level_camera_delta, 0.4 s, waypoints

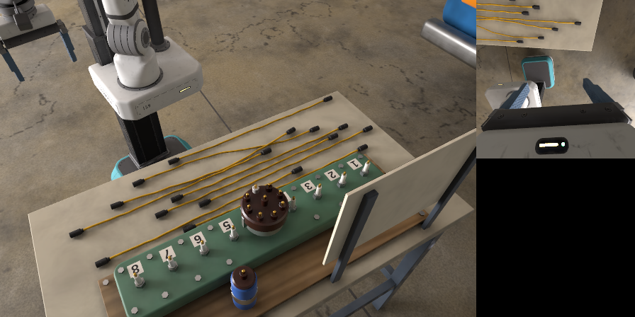R -452 474 704, 0 100 0, -80 0 -60, 110. Base. Camera 867, -2 76 65, 100 3 0

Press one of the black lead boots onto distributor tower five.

R501501498500500500500 B560500486
